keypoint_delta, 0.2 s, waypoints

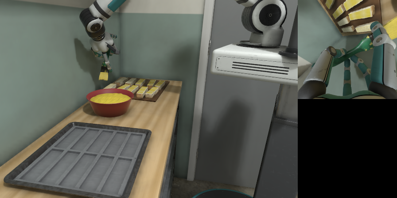R -204 156 1072, 6 61 79, -100 -1 8, 18, tips 0 -17 147, 89 -29 145, 10 13 147, -11 14 147, -96 -31 142. Base. Camera 1205, 1 34 94, 100 -2 0

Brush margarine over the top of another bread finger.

R495497514498507493528508493t499530479i501500500m501479490r501476487l500500500 B500500500
